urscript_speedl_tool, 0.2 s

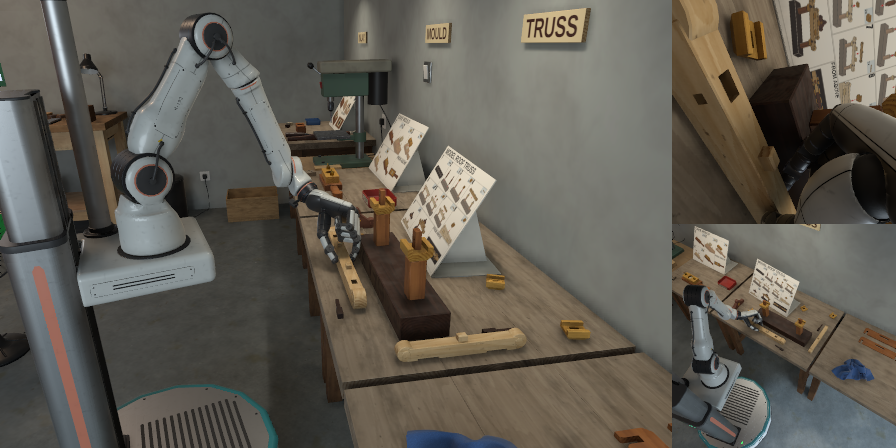R 10 553 1193, 10 77 -63, 99 -1 15, 12, tips 21 43 176, 22 89 177, 10 62 95, -14 58 85, -30 58 76. Base. Camera 592, -1 36 93, 100 2 0

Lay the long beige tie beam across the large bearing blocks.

speedl(in_tool([-0.003, -0.001, -0.004, 0.00, 0.00, 0.00]), a=5)
rq_move(255)
set_thumb([0.000, 0.000, 0.000])
set_index([0.003, -0.006, -0.005])
set_middle([0.000, 0.000, -0.013])
set_ring([0.001, 0.003, -0.013])
set_little([-0.002, 0.004, -0.010])
set_base([0.000, 0.000, 0.00])
